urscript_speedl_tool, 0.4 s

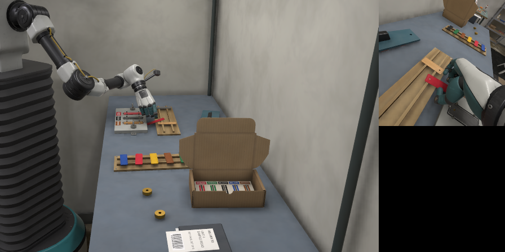R -138 620 1645, 28 96 9, 32 -1 -95, 24, tips 16 20 106, 17 74 107, 6 43 74, -10 40 66, -22 39 59. Base. Camera 652, 1 37 93, 100 -3 0

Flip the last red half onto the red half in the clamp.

speedl(in_tool([-0.012, 0.002, 0.041, 0.04, 0.00, -0.01]), a=5)
rq_move(192)
set_thumb([0.000, 0.000, 0.000])
set_index([0.000, 0.000, 0.000])
set_middle([0.000, 0.000, 0.000])
set_ring([0.000, 0.000, 0.000])
set_little([0.000, 0.000, 0.000])
set_base([0.000, 0.000, 0.000])
